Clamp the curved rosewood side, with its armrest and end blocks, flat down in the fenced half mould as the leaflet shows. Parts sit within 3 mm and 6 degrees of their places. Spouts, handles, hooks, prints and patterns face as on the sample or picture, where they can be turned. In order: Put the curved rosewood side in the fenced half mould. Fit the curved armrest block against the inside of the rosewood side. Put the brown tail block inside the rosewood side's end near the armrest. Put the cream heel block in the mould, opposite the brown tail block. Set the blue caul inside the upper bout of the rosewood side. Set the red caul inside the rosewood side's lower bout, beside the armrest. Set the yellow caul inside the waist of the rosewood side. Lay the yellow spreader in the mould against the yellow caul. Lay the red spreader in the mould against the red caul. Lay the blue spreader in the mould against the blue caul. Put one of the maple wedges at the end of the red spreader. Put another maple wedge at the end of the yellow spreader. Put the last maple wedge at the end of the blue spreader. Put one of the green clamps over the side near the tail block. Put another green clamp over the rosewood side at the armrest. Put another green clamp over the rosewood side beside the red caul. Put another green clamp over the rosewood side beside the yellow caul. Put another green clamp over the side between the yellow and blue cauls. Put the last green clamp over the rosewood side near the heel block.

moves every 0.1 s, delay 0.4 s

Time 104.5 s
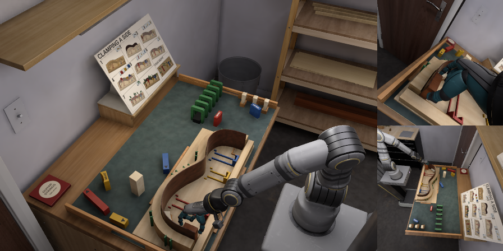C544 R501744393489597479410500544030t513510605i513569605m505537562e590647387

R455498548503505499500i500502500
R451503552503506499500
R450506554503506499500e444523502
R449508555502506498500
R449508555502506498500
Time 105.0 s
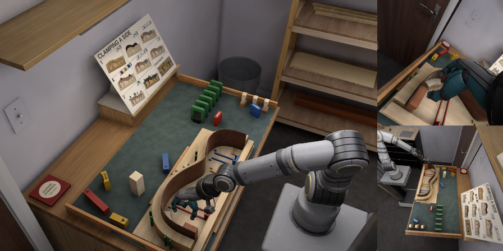C544 R492735403490598481412500547032t513509605i513570605m505537562e584649387

R450508555503506498500
R451508553503505499500
R454507550503505499500
R461506543502504500500
R468505535502504500500
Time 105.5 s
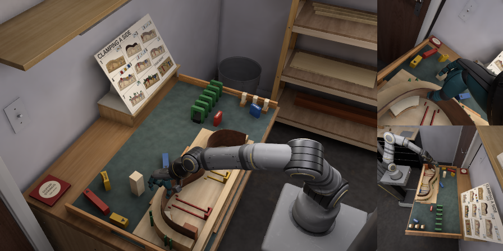C544 R471737425491599485416501554032t513508605i513570605m505537562e561661389

R478503524
R486502516501502500500
R493501509
R496500505
hold
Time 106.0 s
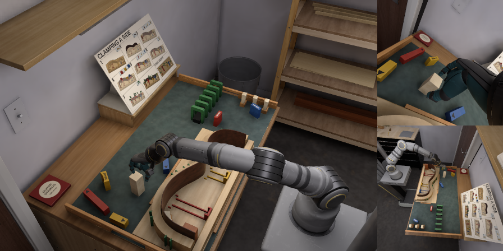C544 R455740443493599489419501559032t513508605i513570605m505537562e546675397

hold
hold
hold
hold
hold
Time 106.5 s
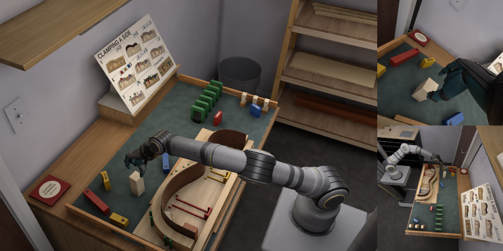C544 R452740446493599490420500560032t513508605i513570605m505537562e544678399

Rt500501500
R501502500t500502500i500498500
R501505500t500507500i500494500m500500499
R502511500t500501500i500499500m500500501
R502516501501500500500t500506500i500494500m500500499
R502520501t500499500i500501500m500500501
R501522501
R500518501
R500512501
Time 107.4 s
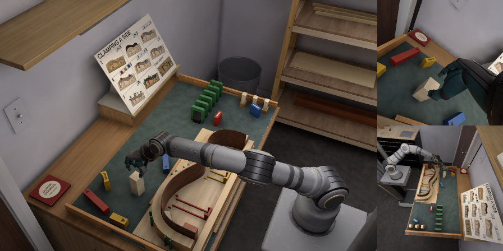C544 R452743446493599490420500560027t513512605i513567605m505537562e544678399

R501506501
R501503500
hold
hold
Rt500503500i500497500
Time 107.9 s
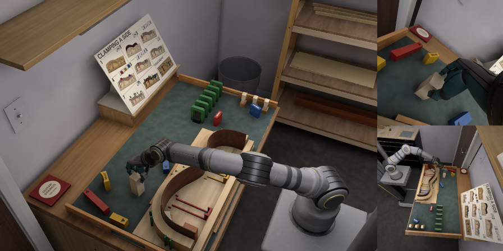C544 R452750446493599491420500560027t513512605i513567605m505537562e543681399

Rt500505500i500495500
Rt500505500i500495500
Rt500505500i500495500
Rt500504500i500495500
Rt500501500i500498500
Rt500506499i500494499m500500499
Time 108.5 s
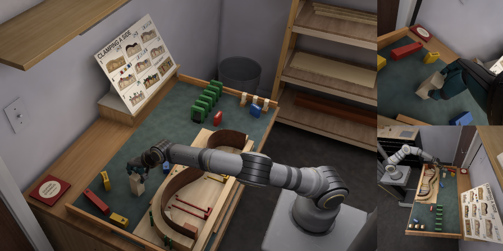C544 R452750446493599491420500560023t513514605i513564605m505537562e543681399

Rt501511498i501489498m500500497
Rt501513497i502488497
Rt501514497i502486497m500500497
Rm500500497
hold
Rm500500497
hold
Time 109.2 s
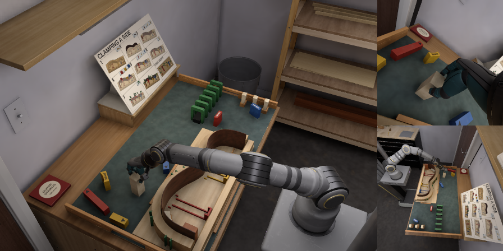C544 R452751446493599491420500560018t513518605i513561605m505537560e543681399

hold
Rm500500498
hold
R501499501
Rm500501498
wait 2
R501495500t501521494i502480494e500500497
R501489501t503528491i504472490e501498497
R502480503t503529490e503494498
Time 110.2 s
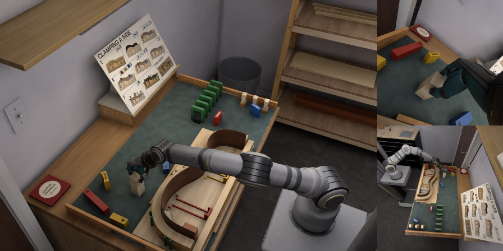C544 R452750446493599491420500560019t513518605i513561605m505538553e543680399

R504471508i500471489e506489502
R511463519500499500500t507528490e509482509
R518460532500498500500t512526491i488474488e512478515
R528463544500497500500t516526491i488473488e515474521
R536469550500497500500e518473525
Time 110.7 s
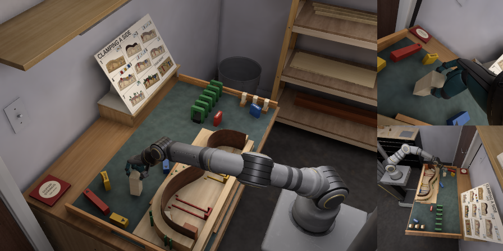C544 R453746446493599491420500560013t507521603i529557605m505538553e544679398

R544474552499496500500t514529489i500472489e521473525
R549477550499496500500t505530489i504475491
R554479547500496500500t499530489
R557480543500497500500t495529490
R560481538500497500500
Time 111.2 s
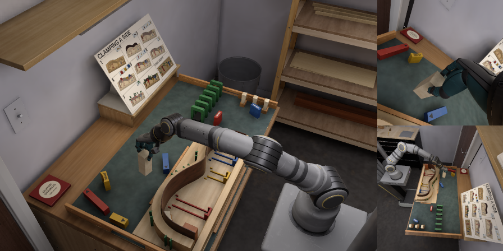C544 R464732462493599490418500557018t521518605i512559605m505538553e550669406

R562481534500497500500
R565482530500497500500t496528490i505474490
R567482526500496499500
R568483522
R569483518500497499500i498471488
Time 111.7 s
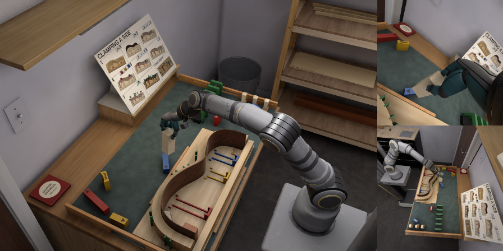C544 R487724480493599490415499553017t520519604i512560605m505538553e562658414

R570484515500497500500
R571485512500497500500t507527490
R571488509499497500500i505472490
R570492506499497499500
R564500504t500528490
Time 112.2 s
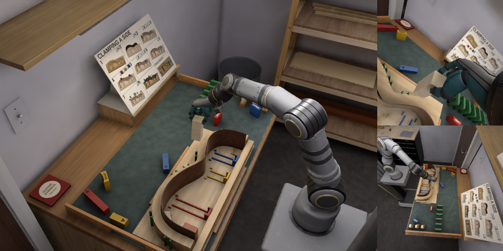C544 R515717488494599490413499549018t513519604i512561605m505538553e578649417

R556509502500498499500
R540521501
R525532500
R512544500e478505510
R504551501t499528490e469509515
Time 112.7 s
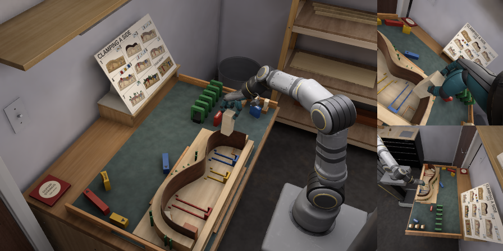C544 R543714491494599490411499546018t517518604i513560605m505538553e593645415

R501551501
R500545501500500500500
R500533500
R500521500
R500511500
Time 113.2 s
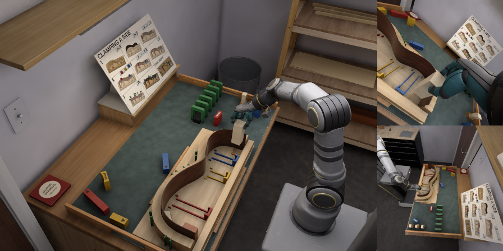C544 R549731491494599489411500545018t515519604i514561605m505538553e586647419

R500505500
hold
hold
hold
hold
